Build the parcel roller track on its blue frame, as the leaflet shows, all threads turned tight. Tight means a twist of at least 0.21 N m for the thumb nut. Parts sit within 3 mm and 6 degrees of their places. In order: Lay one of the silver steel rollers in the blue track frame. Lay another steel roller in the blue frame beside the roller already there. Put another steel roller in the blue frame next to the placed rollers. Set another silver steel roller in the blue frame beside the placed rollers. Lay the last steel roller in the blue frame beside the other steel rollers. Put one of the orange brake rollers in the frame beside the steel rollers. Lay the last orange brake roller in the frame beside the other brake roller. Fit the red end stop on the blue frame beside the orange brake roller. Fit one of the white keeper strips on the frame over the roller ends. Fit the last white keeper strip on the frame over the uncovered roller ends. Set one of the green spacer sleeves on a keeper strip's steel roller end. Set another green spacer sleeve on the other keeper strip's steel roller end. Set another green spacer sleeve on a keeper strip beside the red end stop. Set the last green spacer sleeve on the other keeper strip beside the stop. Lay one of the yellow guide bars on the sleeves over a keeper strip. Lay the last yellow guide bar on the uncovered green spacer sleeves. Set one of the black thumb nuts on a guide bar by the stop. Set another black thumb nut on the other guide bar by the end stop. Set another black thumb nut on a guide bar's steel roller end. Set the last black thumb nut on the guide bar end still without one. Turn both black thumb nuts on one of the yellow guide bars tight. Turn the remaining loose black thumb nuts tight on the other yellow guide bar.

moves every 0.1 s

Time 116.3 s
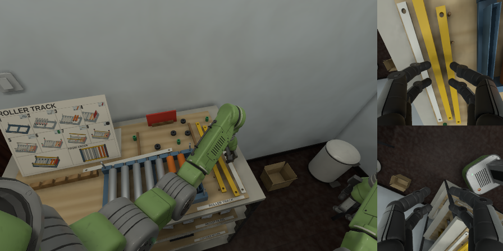C547 R628657308500600500428499430033t518475647i518524646m482524646r482476646e576610254 L535673364500600501400500497034t518525646i518475646m482476646r482525647e493625305 E514547

B539487428
B535488434
B530490444
B524493456
B517496470
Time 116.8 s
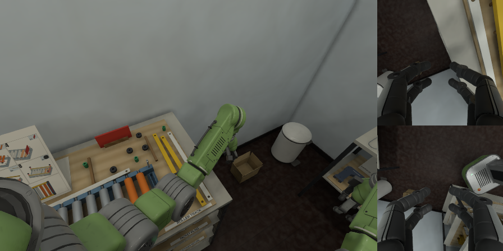C547 R627657307499600500428499430033t518475647i518524646m482524646r482476646e573610254 L535673364500600501400500497034t518525646i518475646m482476646r482525647e490626303 E514547

B508498485
hold
hold
hold
hold
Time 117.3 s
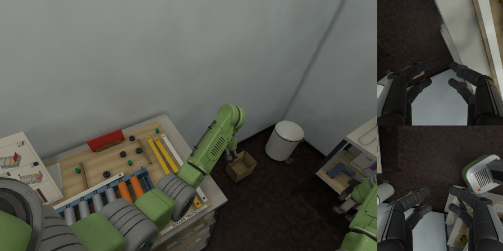C547 R628657307500600500428500430033t518475647i518524646m482524646r482476646e574610255 L535672364500600501400500497034t518525646i518475646m482476646r482525647e490626304 E514547

hold
hold
hold
hold
hold
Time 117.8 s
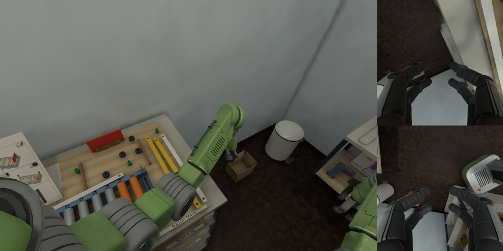C547 R627657307500600500428499430033t518475647i518524646m482524646r482476646e573610255 L535672364500600501400500497034t518525646i518475646m482476646r482525647e489626303 E514547

hold
L485498502500503500500
L469497506500507500500
L455496509500510500500
L448496510500511500500
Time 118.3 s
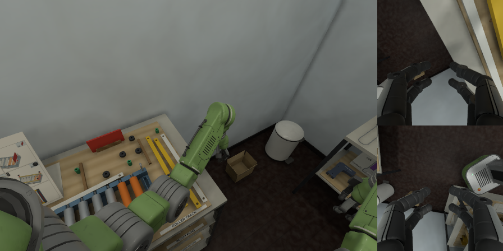C547 R627657307499600500428499430033t518475647i518524646m482524646r482476646e573610255 L524671367500600501400500506034t518525646i518475646m482476646r482525647e483628303 E514547

L444496510500512500500
L443495510500512500500
L444495510499512501500
L445495510499512501500
L445496511500513501500
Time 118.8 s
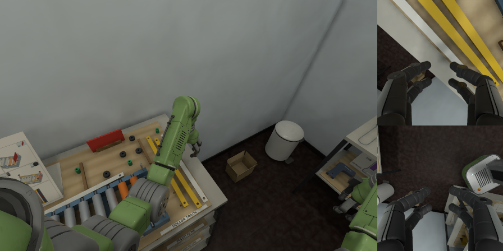C547 R628657307500600500428500430033t518475647i518524646m482524646r482476646e574610255 L498669372501600501403500525034t518525646i518475646m482476646r482525647e471630303 E514547

L445496510500513501500
L445495510500512501500
L445495510500512500500
L445496510500512500500
L445495510500512501500
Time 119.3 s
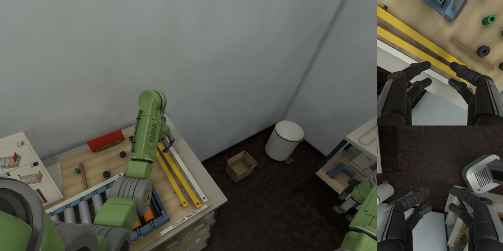C547 R628657307500600500428500430033t518475647i518524646m482524646r482476646e574610255 L467667378501600500412501548034t518525646i518475646m482476646r482525647e459628305 E514547

L445495511500513501500
L445495511500513501500
L445495510501512501500
L446495510501512500500
L446495510500512500500
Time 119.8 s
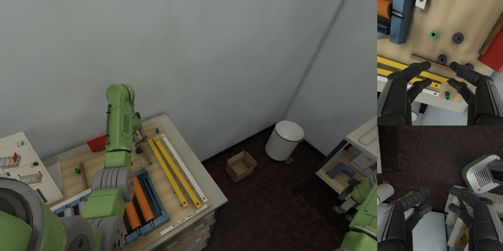C547 R628657307500600500428500430033t518475647i518524646m482524646r482476646e574610255 L438665384501600500426501567034t518525646i518475646m482476646r482525647e447622310 E514547

L445494510500512501500
L445495510501512501500
L446495510501512501500
L449497509500511501500
L454499508500510500500
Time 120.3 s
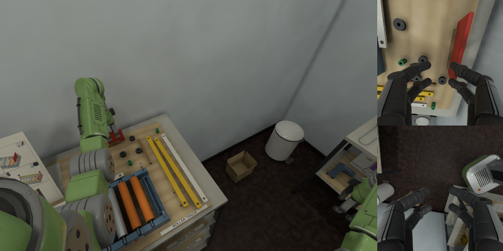C547 R628657307500600500428500430033t518475647i518524646m482524646r482476646e574610255 L410663390501600499442501582034t518525646i518475646m482476646r482525647e434613318 E514547

L465502506501508500500
L478505503501505501500
L490504501
L498501500501501501500
hold
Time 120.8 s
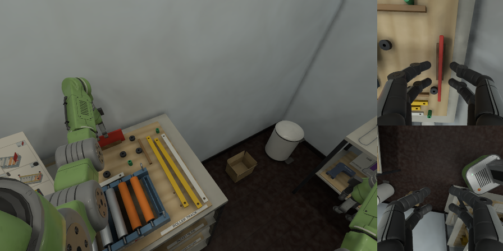C547 R628657307500600500428500430033t518475647i518524646m482524646r482476646e574610255 L399665392500600499449501586034t518525646i518475646m482476646r482525647e428608321 E514547

L502499498
hold
hold
hold
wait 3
L502504500
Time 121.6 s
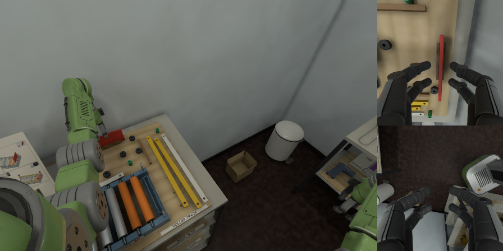C547 R628657307500600500428500430033t518475647i518524646m482524646r482476646e574610255 L399665392500600500449500586034t518525646i518475646m482476646r482525647e428609321 E514547

L502509501
L502512501
L501511500500499500500
L501511499
L500509499
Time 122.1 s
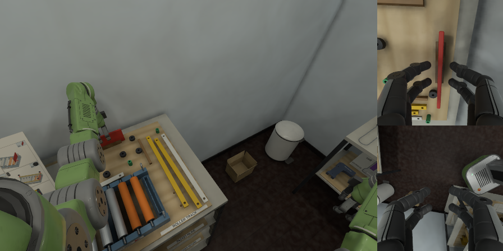C547 R628657307500600500428500430033t518475647i518524646m482524646r482476646e574610255 L399671393500600500449501586034t518525646i518475646m482476646r482525647e428609322 E514547

hold
hold
hold
hold
L501499498
L502499498
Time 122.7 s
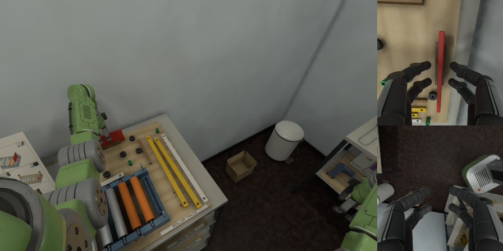C547 R628657307500600500428500430033t518475647i518524646m482524646r482476646e574610255 L399673393500600500449500586034t518525646i518475646m482476646r482525647e428610321 E514547

L502499498
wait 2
Lt500498500i500502500m500502500r500497500
L500500499t500495500i500504500m500504500r500495500
Li500504500
L501500498t500495500i500504500m500504500r500495500
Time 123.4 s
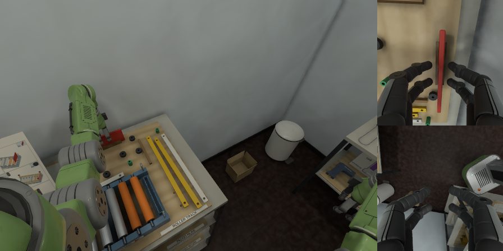C547 R628657307500600500428500430033t518475647i518524646m482524646r482476646e574610255 L400673393500600500449500586027t518521646i518478646m482479646r482521647e429610321 E514547

L501500498t500495500i500504500m500504500r500495500
Lt500495500i500504500m500504500r500495500
Lt500495500i500504500m500504500r500495500
Lt500495500i500504500m500504500r500495500
Lt500496500i500504500m500504500r500495500
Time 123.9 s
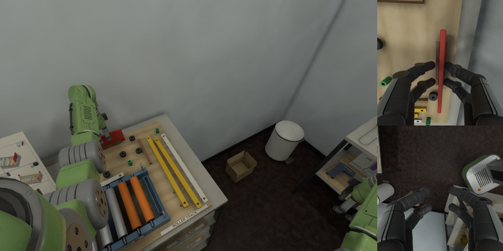C547 R628657307500600500428500430033t518475647i518524646m482524646r482476646e574610255 L400673393500600500449500586015t518514646i518483646m482483646r482515647e429610321 E514547

Lt500495500i500504500m500504500r500495500
Lt500495500i500504500m500504500r500495500
Lt500495500i500505500m500504500r500495500
Lt500501500i500505500m500499500r500495500
Lt500497498i500504498m500504498r500495498
Lt500488494i500516492m500517492r500484491
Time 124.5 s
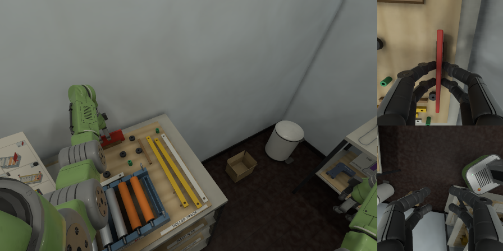C547 R628657307500600500428500430033t518475647i518524646m482524646r482476646e574610255 L400673393500600500449500586006t518510647i518488647m482487647r482509647e429610321 E514547

Lt500479490i500526485m500528486r500473484
Lt500478488i500530482m500531483r500470481
L500497499
L500487499
L502475497
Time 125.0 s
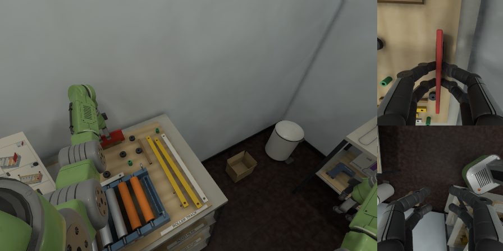C547 R628657307500600500428500430033t518475647i518524646m482524646r482476646e574610255 L400672393500600500449500586002t518507646i518489646m482489646r482507646e429610321 E514547

L514469491500503500500
L528471482500506500500
L540481475500508500500
L548490471499509500500
L551496470499509500500
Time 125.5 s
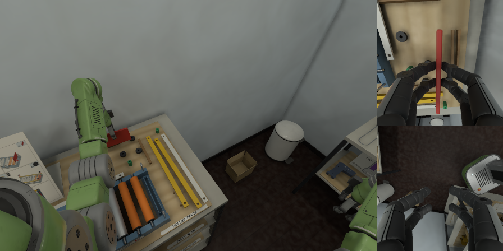C547 R628657307500600500428500430033t518475647i518524646m482524646r482476646e574610255 L415660384499600501458499591002t518507646i518489646m482489646r482507646e437616312 E514547

L550497470499509499500
L550498470499510499500
L549498470499510499500
L547498471499509499500
L543498474499509500500
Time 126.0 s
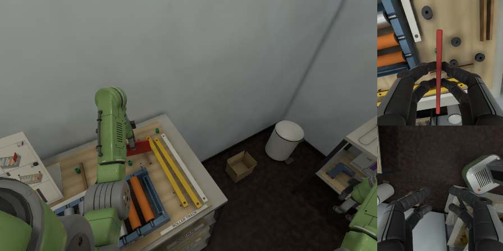C547 R628657307500600500428500430033t518475647i518524646m482524646r482476646e574610255 L440659370500600501474499597002t518507646i518489646m482489645r482507646e449622297 E514547

L534498479499507500500
L524499485499505499500
L513499492
hold
hold
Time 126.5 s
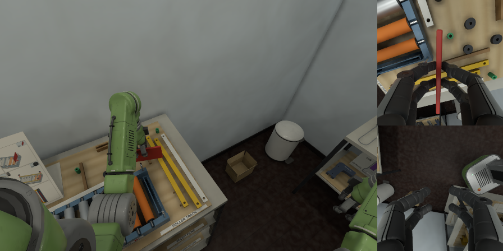C547 R628657308500600500428500430033t518475647i518524646m482524646r482476646e574610255 L451658363500600500481500598002t518507646i518489646m482489645r482507646e453622291 E514547

L499500499
hold
hold
hold
L499500498
L499500499
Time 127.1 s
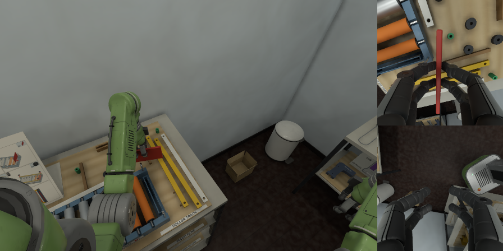C547 R628657308500600500428500430033t518475647i518524646m482524646r482476646e574610255 L451659363500600500481500598002t518507646i518489646m482489645r482507646e453623291 E514547

hold
hold
hold
B498502503
B492511513
B482523527
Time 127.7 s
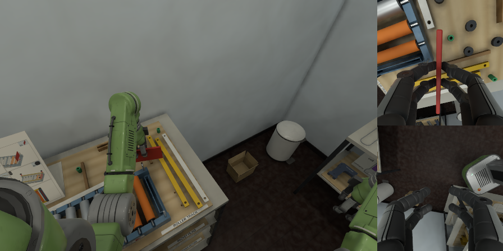C547 R627658307499600500428499430033t518475647i518524646m482524646r482476646e572610254 L450659363500600500481500598002t518507646i518489646m482489645r482507646e451623290 E514547

B473534540
B466541549
B463545554
B463544553
B468538546
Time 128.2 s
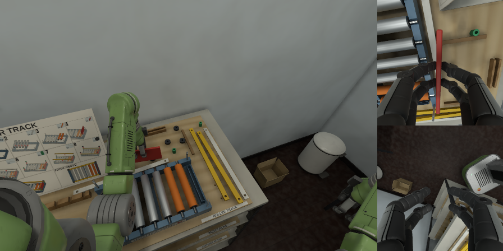C547 R628656307500600500428500430033t518475647i518524646m482524646r482476646e576610254 L451659363501600500481500598002t518507646i518489646m482489645r482507646e455623290 E514547

B476529535
L509498500 B486517522
hold
hold
hold
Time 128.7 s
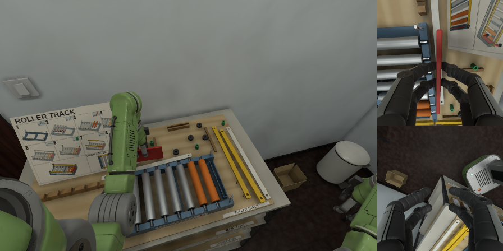C547 R629657308500600500428500430033t518475647i518524646m482524646r482476646e576610256 L453659364501600500481500598002t518507646i518489646m482489645r482507646e456623292 E514547

hold
L495499498500500500500
hold
hold
hold
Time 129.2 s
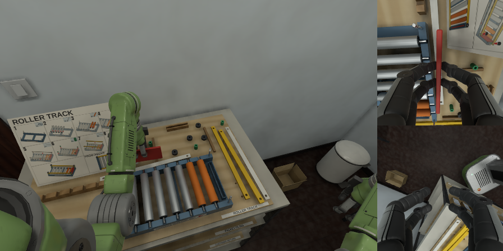C547 R628657307500600500428500430033t518475647i518524646m482524646r482476646e574610255 L451659363500600500481500598002t518507646i518489646m482489645r482507646e454622291 E514547

hold
hold
L515497496500508500500
L529495492500516500500
L542494488500523500500
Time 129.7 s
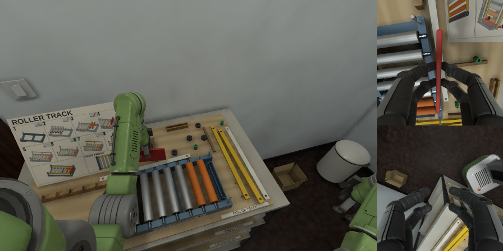C547 R628657307500600500428500430033t518475647i518524646m482524646r482476646e573610255 L455659362500600500489500599002t518507646i518489646m482489645r482507646e455622289 E514547

L550494487500527500500
L555495487500530500500
L556497488500530499500
L555499488500530499500
L555499488500530499500
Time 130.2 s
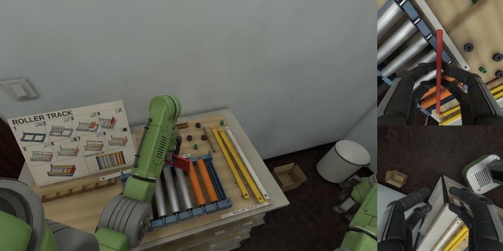C547 R628657308500600500428500430033t518475647i518524646m482524646r482476646e573610255 L485657356499600500544500590002t518507646i518489646m482489645r482507646e464619286 E514547

L554499487500530499500
L554499487500529499500
L554499487500529499500
L554499487500529499500
L550503488500528499500
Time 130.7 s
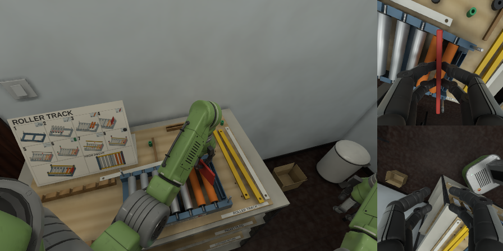C547 R628657308500600500428500430033t518475647i518524646m482524646r482476646e573610255 L514657350499600500584501554002t518507646i518489646m482489645r482507646e475617288 E514547

L545506490500525499500
L532510493500518499500
L519511495500511499500
L507507497500505499500
hold
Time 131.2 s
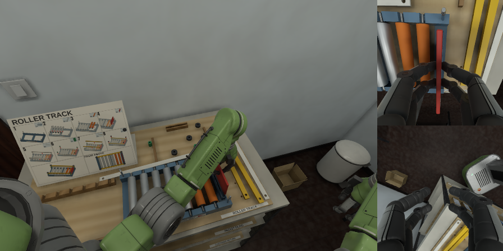C547 R628657308500600500428500430033t518475647i518524646m482524646r482476646e573610255 L529662346499600500596501528002t518507646i518489646m482489645r482507646e481618289 E514547

L498499499
hold
hold
hold
L498499500
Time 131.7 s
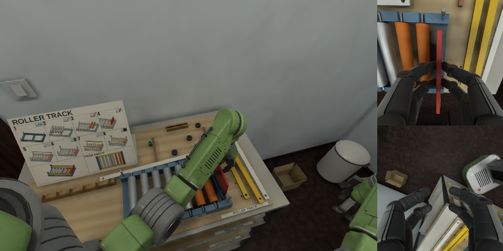C547 R628657308500600500428500430033t518475647i518524646m482524646r482476646e573610255 L530662346500600500596501528002t518507646i518489646m482489645r482507646e482618289 E514547

L497499501
hold
hold
hold
L499498498502500500500
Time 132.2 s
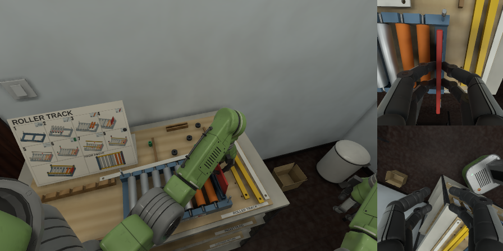C547 R628657308500600500428500430033t518475647i518524646m482524646r482476646e573610255 L529662347500600500596500528002t518507646i518489646m482489645r482507646e481618289 E514547

L499498498504501500500
L499498498
hold
L499499499501500500500
hold
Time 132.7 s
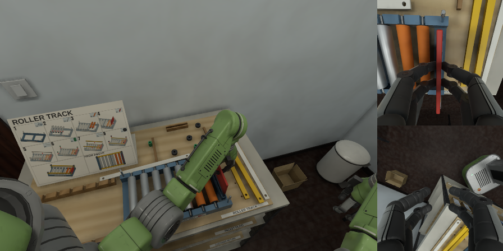C547 R628657308500600500428500430033t518475647i518524646m482524646r482476646e573610255 L529661347499600504596500527002t518507646i518489646m482489645r482507646e481619288 E514547

hold
L498504499499500500500
L498509499
L498511499
L499509499
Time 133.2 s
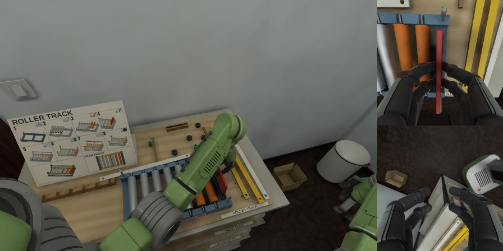C547 R628657308500600500428500430033t518475647i518524646m482524646r482476646e573610255 L529665346499600503596500527002t518507646i518489646m482489645r482507646e481621287 E514547

L499510499
L499510499
L498511500
L498511500500500500500
L499505500
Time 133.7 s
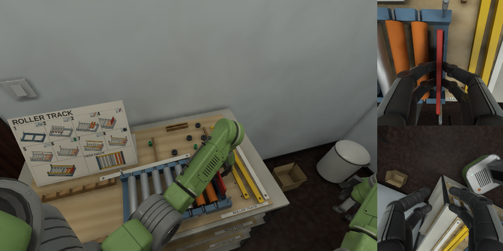C547 R628657308500600500428500430033t518475647i518524646m482524646r482476646e573610255 L529671346499600503596500527001t518507646i518489646m482489645r482507646e480623287 E514547

hold
hold
L498500499t500485492i500523488m500522489r500477487
Lt500495498i500508497m500508497r500492497
Lt500501500i500499500m500499500r500501500
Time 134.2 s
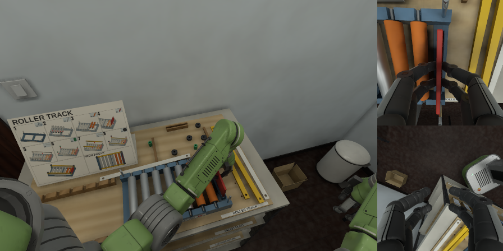C547 R628657308500600500428500430033t518475647i518524646m482524646r482476646e573610255 L529671347499600503596500527002t518508646i518489646m482489646r482507646e480624287 E514547

Lt500501500i500499500m500499500r500501500
Lt500501500i500499500m500499500r500501500
Lt500502500i500498500m500498500r500502500
L499499499t500507500i500495500m500494500r500507500
Lt500513500i500489500m500488500r500514500
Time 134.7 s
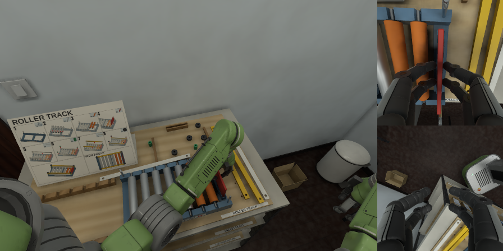C547 R628657308500600500428500430033t518475647i518524646m482524646r482476646e573610255 L529671346499600503596500527013t518514647i518484646m482484646r482513647e480624287 E514547

Lt500513500i500488500m500488501r500514500
Li500493500m500493501
Li500497500
hold
L499498499
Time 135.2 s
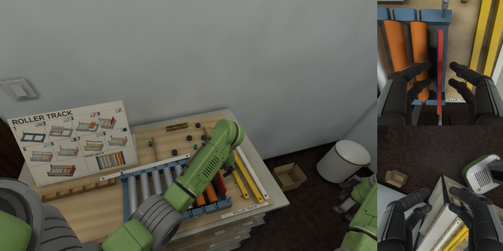C547 R628657308500600500428500430033t518475647i518524646m482524646r482476646e573610255 L529671346499600503596500527033t518525647i518475646m482475647r482525647e480624287 E514547

L499493499
L499489499
L499488499
L499489499
hold
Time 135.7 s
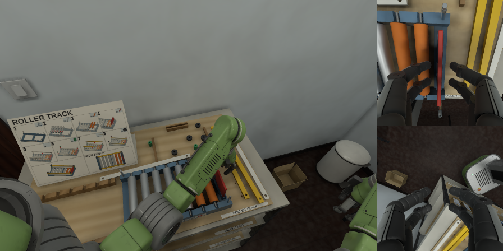C547 R628657308500600500428500430033t518475647i518524646m482524646r482476646e573610255 L529667346499600503596500527033t518525647i518475646m482475647r482525647e481622287 E514547

hold
L498499500
hold
Lt500501500i500499500
Lt500507502i500493502m500493502r500507502
Lt500522504i500477504m500477504r500523504
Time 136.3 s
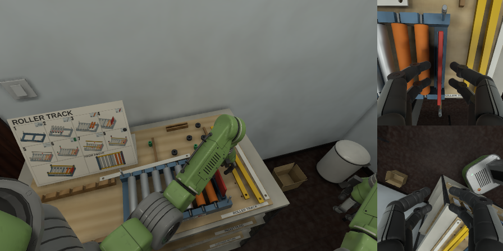C547 R628657308500600500428500430033t518475647i518524646m482524646r482476646e573610255 L529666347499600503596500527034t518525647i518475646m482475647r482525647e481621287 E514547

Lt500537503i500462502m500462502r500538502
Lt500540498i500459498m500460498r500540498
Lm500472496r500528496
Lt500514496
hold
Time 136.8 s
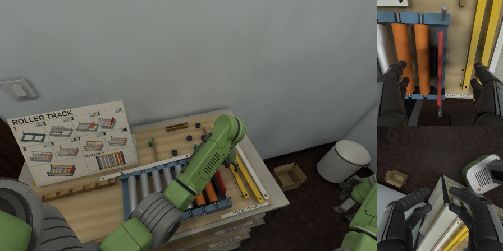C547 R628657308500600500428500430033t518475647i518524646m482524646r482476646e573610255 L529666347499600503596500527126t518573647i518428647m482428648r482572647e481621288 E514547

Li500498499m500498499
hold
Ri500501500m500501500
Rt500493502i500508502m500508502r500492502 Lt500499500
Rt500479504i500523504m500523504r500477504
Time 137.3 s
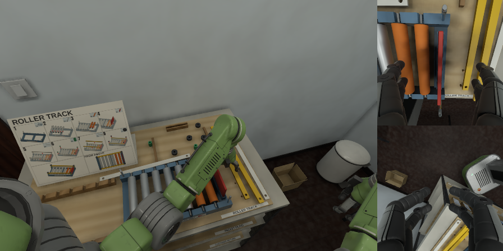C547 R628657308500600500428500430037t518474647i518526647m482526647r482474647e573610255 L529666347499600503596500527126t518575646i518426646m482426647r482573647e481621288 E514547

Rt500463502i500539502m500539502r500461502
Rt500460498i500541498m500540498r500459498
Rm500528496
Rt500486497
hold
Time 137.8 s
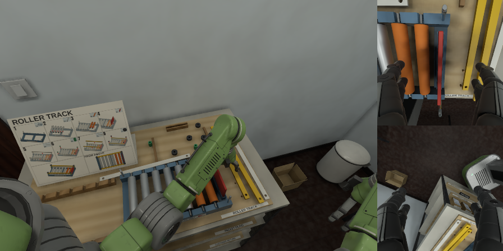C547 R628657308500600500428500430126t518427647i518572647m482572647r482428647e573610255 L529666347499600503596500527126t518574646i518426646m482426647r482573647e481621288 E514547

hold
Rt500506500i500498500m500498500r500502500 L486495504501500500500
Rt500513500i500492500m500492500r500508500 L471490509502500500500
Ri500489500m500489500r500512500 L458486514504499500500
Rt500509499i500490499m500489499r500511499 L451486516504499501500
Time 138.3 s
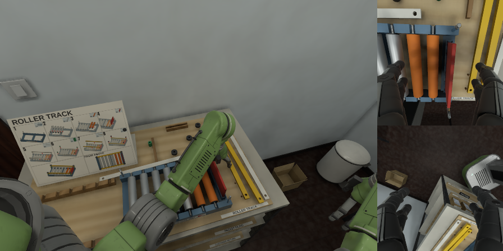C547 R628657308499600500428499430113t518437647i518566647m482565647r482435647e573610255 L519663350499600506596499527126t518574646i518426646m482426647r482573647e475621286 E514547

Rt500506499i500490499m500490499r500510499 L448492518504499501500
Rt500505500i500490500m500489500r500511500 L447499518504500501500
Rt500505500i500488500m500488500r500512500 L448508518504500501500
Rt500506500i500488500m500488499r500513499 L449515518505499501500
Rt500507500i500489497m500488495r500512495 L450519518505499501500
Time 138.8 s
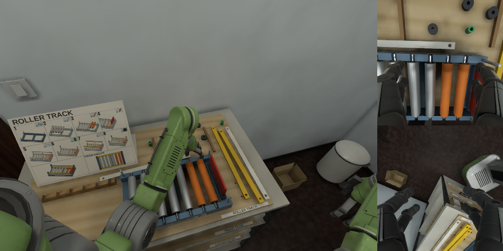C547 R628657308500600500428500430087t518446647i518549647m482548646r482452646e574610255 L492664361498599514596498528126t518574646i518426646m482426647r482573647e465624284 E514547

Rt500508500i500488491m500488489r500513489 L450519517504500501500
Rt500508500i500487486m500487486r500513486 L453517516504500501500
Rt500509496i500489487m500489489r500511489 L457516515504499501500
Rt500509492i500490492m500489494r500510494 L467513511504499501500
Rt500509488i500492497m500497498r500502498 L477509507
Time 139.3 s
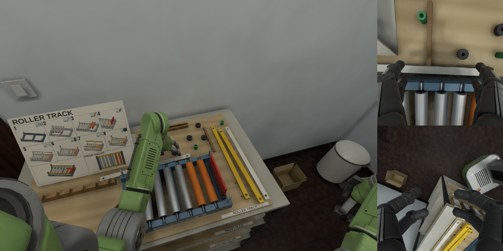C547 R628657308500600500428500430054t518460643i518530632m482529631r482472631e574610255 L470673369497598520596497529126t518574646i518426646m482426647r482573647e459629282 E514547

Rt500511487i500497499m500496499r500504499 L489504503
Rt500510492i500496500m500497500r500503500
Rt500508496m500497500 L500499499
Rt500506499i500498500
Rt500499502i500492497m500492497r500508497
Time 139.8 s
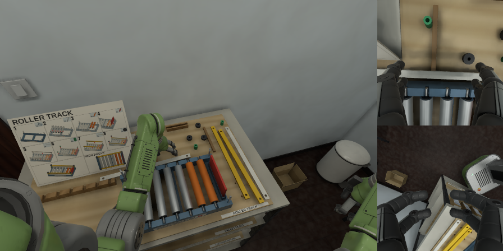C547 R628657308500600500428500430034t518474631i518524631m482524631r482476631e574610255 L467674370497598521596497529126t518574646i518426646m482426647r482573647e458630282 E514547

Rt500502500i500500499m500499500r500501500
Ri500501500m500501500r500499500
R499499499 L500500499
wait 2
R499499499
hold
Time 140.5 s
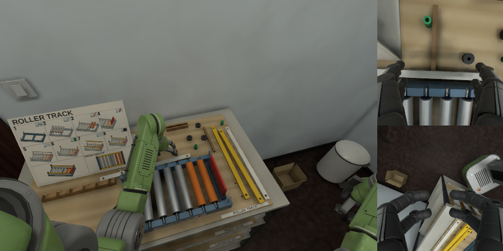C547 R628657308500600500428500430032t518476631i518524630m482524630r482477630e574610255 L467674370497598521596497529126t518574646i518426646m482426647r482573647e458630282 E514547

L499503499
L499509499501501499500
L498512499
L498513498501501499500
L499511499
